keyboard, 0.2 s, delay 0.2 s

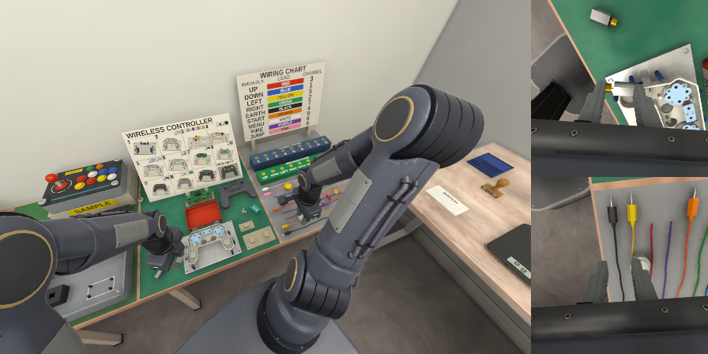R 133 645 374, 0 100 0, -37 0 93, 28. L -279 649 224, 0 100 0, 10 0 99, 33. Base. Camera 1528, 0 75 66, 100 0 0

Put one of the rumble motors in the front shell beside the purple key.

L> d9 f5 w9 q5 x4
